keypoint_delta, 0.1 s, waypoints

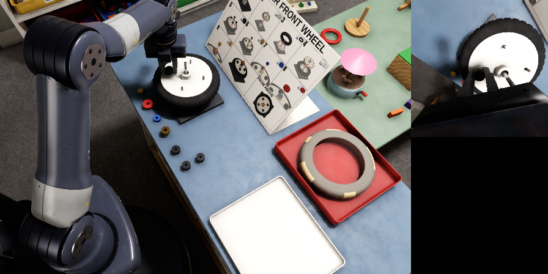R -108 740 633, 0 100 0, 100 0 0, 25. Base. Camera 843, 0 88 47, 100 0 0

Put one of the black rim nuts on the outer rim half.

R501499499490500505506501493 B500500500
